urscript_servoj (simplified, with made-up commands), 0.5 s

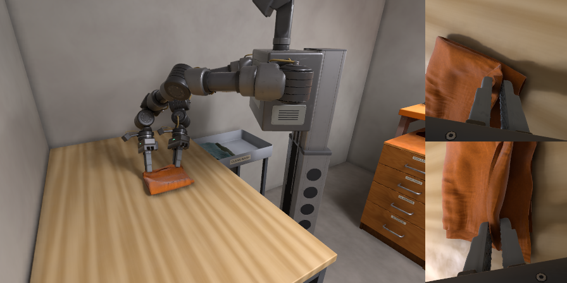R joints 81 12 -108 100 -32 -11 -48, 466 93 835, 5 63 -77, 62 -63 -47, 12. L joints 91 -19 -145 47 -81 32 1, 572 137 837, -13 50 -86, 49 -72 -49, 12. Torso joints 716. Base. Camera 301 980 1320, 1 -92 -39, -100 -1 0
right: servoj([1.4062, 0.2075, -1.8790, 1.7433, -0.5550, -0.1931, -0.8411])
right: rq_move(226)
left: servoj([1.5943, -0.3294, -2.5315, 0.8139, -1.4187, 0.5602, 0.0166])
left: rq_move(228)
set_torso([0.716])
set_base([0.000, 0.000, 0.0000])

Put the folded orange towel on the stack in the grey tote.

right: servoj([1.4284, 0.2053, -1.8811, 1.7518, -0.5902, -0.2073, -0.8089])
right: rq_move(210)
left: servoj([1.6190, -0.3022, -2.4887, 0.8653, -1.3862, 0.5303, 0.0582])
left: rq_move(209)
set_base([0.000, 0.000, -0.0001])
